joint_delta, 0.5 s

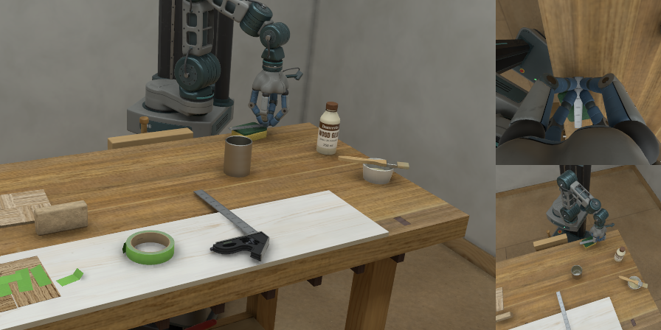R joints -58 -18 -10 129 0 61 79, 210 392 952, 0 0 -100, 100 -5 0, 14, tips 0 -17 157, 17 0 158, 0 17 158, -17 0 157. Torso joints 544. Camera 2075 780 1631, -89 -21 -40, -26 96 7

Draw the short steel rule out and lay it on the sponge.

R500500501504500495500486t500512494i484500491m500484491r514500493
